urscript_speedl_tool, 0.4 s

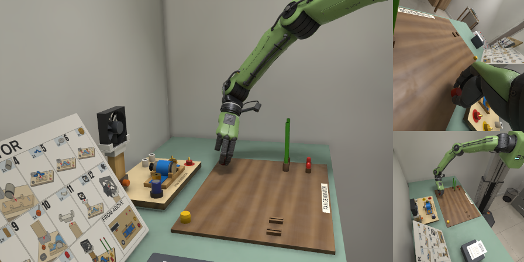R 73 383 1056, -24 97 3, -12 0 -99, 17, tips 14 29 124, 23 61 125, 6 62 125, -11 43 56. Base. Camera 428, -1 27 96, 100 3 0

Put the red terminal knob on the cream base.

speedl(in_tool([-0.088, -0.013, -0.015, 0.18, 0.14, 0.45]), a=5)
rq_move(248)
set_thumb([0.000, 0.000, 0.000])
set_index([0.000, 0.000, 0.000])
set_middle([0.000, 0.000, 0.000])
set_ring([0.000, 0.000, 0.000])
set_base([0.000, 0.000, 0.000])
